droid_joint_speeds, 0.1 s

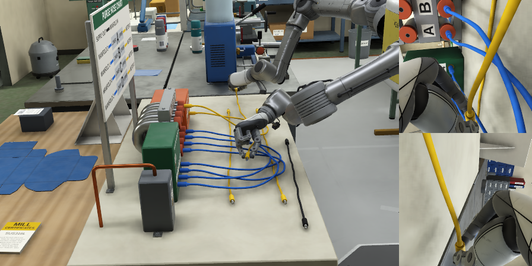R joints 69 75 -120 100 5 -68 78, 622 -591 47, 5 -82 -58, 100 3 4, 2, tips 16 37 134, 18 62 136, 7 49 67, -11 46 60. L joints 66 27 -96 101 19 -116 69, 622 142 48, 9 81 -58, -100 7 -4, 4, tips 16 -33 134, 19 -58 135, 7 -49 68, -11 -47 60. Torso joints 766. Base. Camera 703 1628 724, 4 -93 -37, -100 -2 -5

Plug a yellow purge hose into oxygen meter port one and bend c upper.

[0.12, 0.10, 0.01, 0.12, 0.07, -0.02, -0.12, 1.00, 0.000, 0.000, 0.000, 0.000, 0.000, 0.000, 0.000, 0.000, 0.000, 0.000, 0.000, 0.000, 0.25, 0.07, -0.11, 0.19, 0.28, -0.05, 0.15, 1.00, 0.000, 0.000, 0.000, 0.000, 0.000, 0.000, 0.000, 0.000, 0.000, 0.000, 0.000, 0.000, -0.003, 0.000, 0.000, 0.00]
